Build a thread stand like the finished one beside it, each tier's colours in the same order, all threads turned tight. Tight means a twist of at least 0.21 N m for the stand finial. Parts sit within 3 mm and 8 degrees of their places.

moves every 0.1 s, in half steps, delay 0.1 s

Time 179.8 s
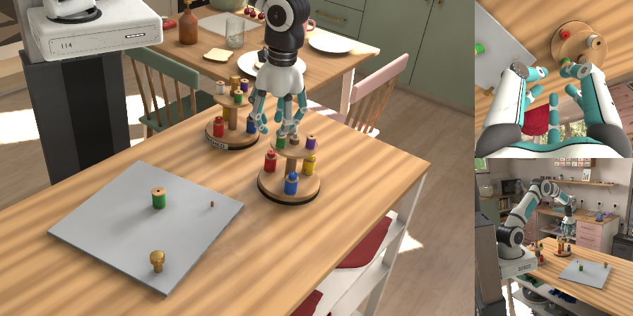C536 R522636470500600500583500445043t500470646i528491646m517523646r483524647l472491647e447533527

R429504425500462500500
R427516424500462500500
R427522424499462502500
R426524426499462502500
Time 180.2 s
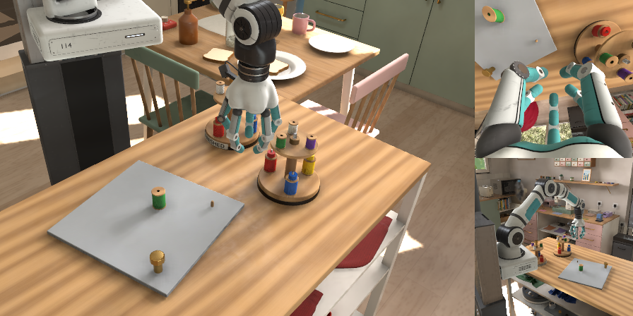C536 R507637453500600501595500470043t500470646i528491646m517523646r483524647l472491647e440532520

R426524426500462500500
R427526424498462499500
R427524424498462499500
R428524427499462502500
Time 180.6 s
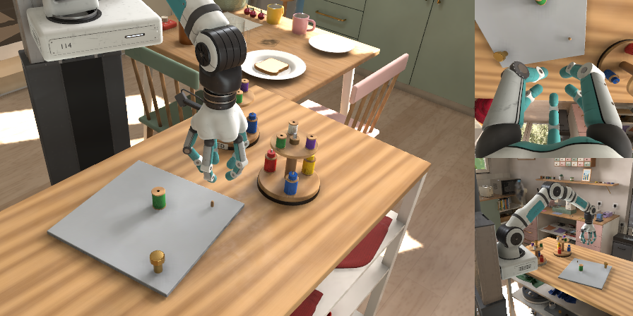C536 R491643437500600500600500498043t500470646i528491646m517523646r483524647l472491647e435536511

R429524425499462502500
R429528425500460500500
R429532428498462499500
R435542434498466499500
